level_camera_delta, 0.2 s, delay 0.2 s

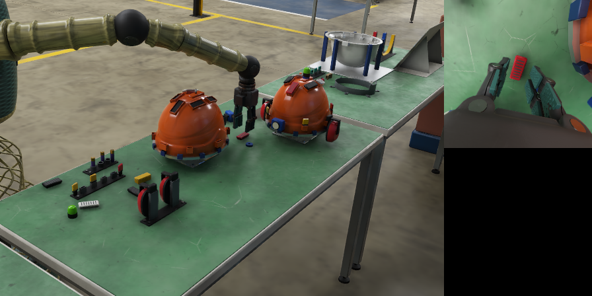R 130 819 1930, 0 100 -1, 82 0 -57, 42. Base. Camera 875, 2 43 90, 100 -5 0

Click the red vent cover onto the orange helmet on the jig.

R500525499501500500500 B500500500
